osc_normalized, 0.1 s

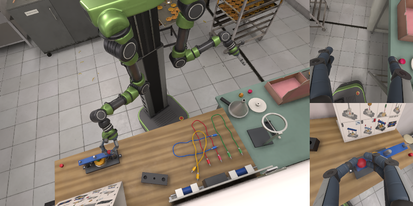R 293 -576 1007, 42 -57 -71, -62 -75 24, 15, tips 0 -17 145, 12 14 145, -12 17 146. L 267 573 975, 17 55 -82, 95 -30 0, 126, tips 0 75 145, 12 -74 147, -12 -74 147. Base. Camera 740 -430 2047, -45 22 -87, 59 80 -10

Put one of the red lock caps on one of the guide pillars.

[0.000, 0.000, -0.008, 0.000, 0.000, 0.000, 1.00, 0.000, 0.000, 0.000, 0.000, 0.000, 0.000, 0.000, 0.000, 0.000, 0.000, 0.000, 0.000, 0.000, 0.000, 0.000, -1.00, 0.000, 0.000, 0.000, 0.000, 0.000, 0.000, 0.000, 0.000, 0.000, 0.000, 0.000, 0.000]
